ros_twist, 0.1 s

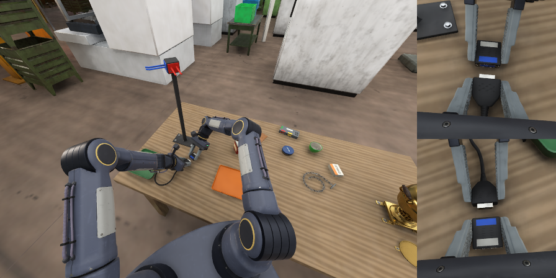R 577 -155 18, -27 59 -76, 91 42 0, 39. L 553 -103 18, 28 -62 -74, -91 -42 1, 39. Base. Camera 47 -33 764, 62 -26 -74, -39 -92 0

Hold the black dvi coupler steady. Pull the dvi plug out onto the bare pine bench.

right_twist: {linear: {x: 0.000, y: 0.000, z: 0.000}, angular: {x: -0.05, y: -0.02, z: 0.00}}
right_gripper: {position: 0.030}
left_twist: {linear: {x: -0.005, y: 0.010, z: -0.002}, angular: {x: 0.03, y: -0.01, z: -0.28}}
left_gripper: {position: 0.000}
cmd_vel: {linear: {x: 0.000, y: 0.000}, angular: {z: 0.00}}
